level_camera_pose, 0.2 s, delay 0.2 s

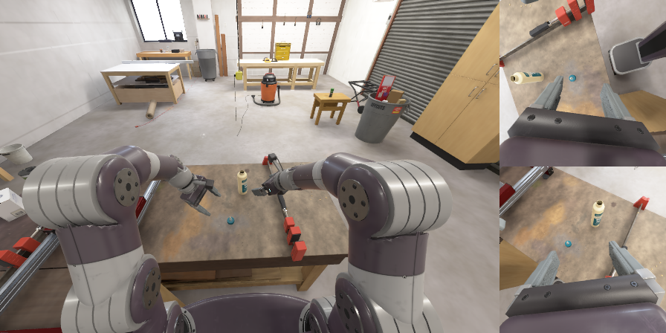R 60 502 472, -40 73 55, 73 -11 67, 94. L -146 524 395, 41 91 11, -40 29 -87, 71. Camera 892, 0 65 76, 100 0 0
R515626368460573555573489567094 L463631349541591511460529413071

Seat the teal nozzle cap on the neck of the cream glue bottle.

R509626386458563565580491560094 L463635359549583527506528404071
